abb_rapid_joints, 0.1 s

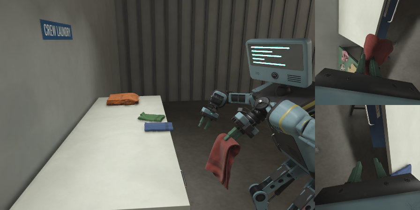R joints 96 64 -61 132 65 -83 -29, 485 -259 912, 46 11 -88, 88 1 47, 36. L joints 145 59 -93 134 68 -82 -13, 504 232 1054, 71 0 -71, -70 1 -71, 13. Torso joints 358. Base. Camera 858 1076 1489, -5 -95 -29, -100 5 -2
T_ROB_R: MoveAbsJ [96.0,64.4,-60.7,131.6,65.0,-83.5,-28.8], vmax, fine, tool0;
T_ROB_R: g_MoveTo 35.5;
T_ROB_L: MoveAbsJ [145.2,58.8,-93.5,134.0,67.6,-82.4,-13.4], vmax, fine, tool0;
T_ROB_L: g_MoveTo 12.6;
Set_torso [357.6];
Set_base [0.0,0.0,0.0];

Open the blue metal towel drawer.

T_ROB_R: MoveAbsJ [95.9,64.5,-60.7,131.4,65.1,-83.3,-28.9], vmax, fine, tool0;
T_ROB_L: MoveAbsJ [145.2,58.6,-93.5,133.9,67.5,-82.4,-13.5], vmax, fine, tool0;
T_ROB_L: g_MoveTo 7.3;
Set_base [-21.9,25.5,-0.1];
